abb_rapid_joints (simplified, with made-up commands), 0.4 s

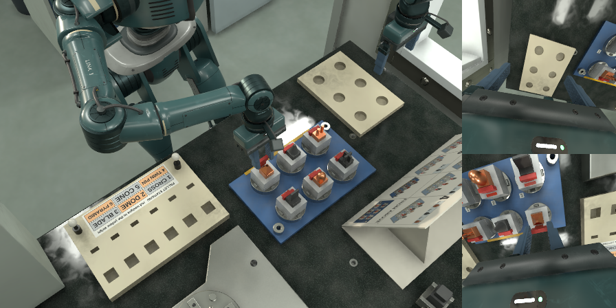R joints 89 30 -93 96 -101 84 -106, 502 -108 113, 17 -3 -99, -13 -99 1, 31. L joints 98 43 -95 71 95 -93 24, 562 302 184, 0 0 -100, -8 -100 0, 110. Torso joints 420. Base. Camera 887 -568 1085, -39 36 -85, 71 71 -2
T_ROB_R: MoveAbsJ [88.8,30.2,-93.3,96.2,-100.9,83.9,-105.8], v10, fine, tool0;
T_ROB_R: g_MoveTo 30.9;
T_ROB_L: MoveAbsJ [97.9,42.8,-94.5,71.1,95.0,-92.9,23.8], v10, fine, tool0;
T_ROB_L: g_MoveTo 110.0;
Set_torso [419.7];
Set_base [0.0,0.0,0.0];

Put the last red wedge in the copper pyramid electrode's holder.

T_ROB_R: MoveAbsJ [86.1,30.0,-94.9,95.8,-103.5,81.3,-105.2], v80, fine, tool0;
T_ROB_R: g_MoveTo 43.9;
Set_base [0.0,-0.1,0.0];
